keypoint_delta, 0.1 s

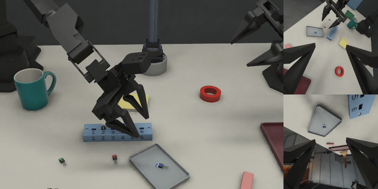R 0 455 543, 61 76 -21, 31 1 95, 66. L 221 317 619, -79 61 -10, -37 -34 87, 66. Camera 1333, 0 57 82, 100 0 0

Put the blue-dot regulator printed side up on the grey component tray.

done
